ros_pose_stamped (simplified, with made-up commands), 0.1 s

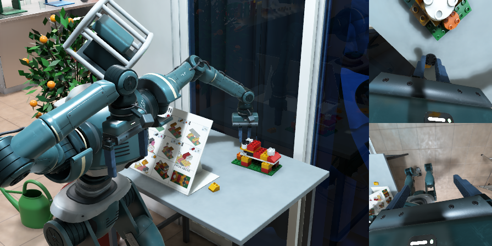R 279 -198 436, 0 0 -100, 1 -100 0, 110. L 124 754 56, 0 0 -100, -86 -51 -1, 24. Base. Camera 963 -962 988, -51 76 -41, 83 55 -3
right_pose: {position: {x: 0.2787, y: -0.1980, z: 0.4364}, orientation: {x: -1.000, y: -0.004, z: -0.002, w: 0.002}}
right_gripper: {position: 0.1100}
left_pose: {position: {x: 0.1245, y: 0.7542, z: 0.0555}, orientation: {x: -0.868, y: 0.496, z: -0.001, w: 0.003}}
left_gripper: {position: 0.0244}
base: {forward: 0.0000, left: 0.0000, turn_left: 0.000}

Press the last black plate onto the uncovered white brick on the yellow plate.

right_pose: {position: {x: 0.2792, y: -0.1979, z: 0.4362}, orientation: {x: -1.000, y: -0.004, z: -0.002, w: 0.002}}
left_pose: {position: {x: 0.1251, y: 0.7540, z: 0.0553}, orientation: {x: -0.868, y: 0.496, z: -0.001, w: 0.002}}
left_gripper: {position: 0.0004}
